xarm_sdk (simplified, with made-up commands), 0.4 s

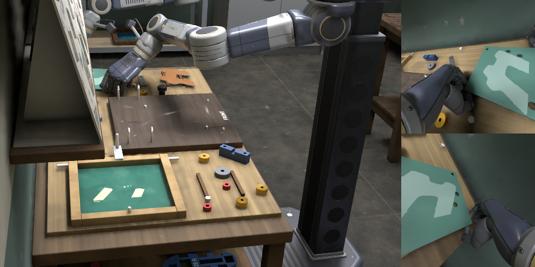R 711 -265 6, 8 -8 -99, 85 53 2, 9, tips 16 30 106, 18 64 108, 6 44 72, -10 41 63, -21 40 57. L 585 -83 8, 17 -23 -96, -84 -54 -1, 12, tips 15 -28 105, 17 -67 108, 6 -44 74, -10 -40 66, -21 -39 59. Base. Camera 730 1571 727, -22 -86 -46, -97 22 5
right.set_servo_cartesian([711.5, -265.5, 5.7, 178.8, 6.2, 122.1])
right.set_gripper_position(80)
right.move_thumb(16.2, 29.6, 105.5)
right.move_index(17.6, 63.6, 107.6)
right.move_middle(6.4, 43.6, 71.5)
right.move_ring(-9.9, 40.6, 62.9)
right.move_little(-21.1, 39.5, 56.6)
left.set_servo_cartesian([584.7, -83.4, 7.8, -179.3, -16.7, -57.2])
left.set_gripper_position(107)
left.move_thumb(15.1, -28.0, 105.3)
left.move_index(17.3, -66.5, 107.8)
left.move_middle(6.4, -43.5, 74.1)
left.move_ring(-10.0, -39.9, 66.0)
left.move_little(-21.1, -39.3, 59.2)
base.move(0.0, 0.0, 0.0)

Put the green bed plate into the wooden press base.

right.set_servo_cartesian([709.7, -261.2, 18.2, 179.0, 6.1, 122.6])
right.set_gripper_position(0)
right.move_thumb(17.9, 34.4, 103.9)
right.move_index(18.7, 55.6, 104.4)
right.move_middle(6.5, 43.7, 66.6)
right.move_ring(-9.8, 40.5, 58.4)
right.move_little(-20.9, 40.2, 53.6)
left.set_servo_cartesian([586.5, -84.9, 18.1, -179.0, -16.7, -57.2])
left.set_gripper_position(0)
left.move_thumb(17.6, -33.6, 104.3)
left.move_index(18.3, -59.1, 104.8)
left.move_middle(6.4, -43.6, 69.3)
left.move_ring(-10.0, -39.9, 61.2)
left.move_little(-21.1, -39.3, 56.2)
base.move(0.0, -0.1, 0.0)
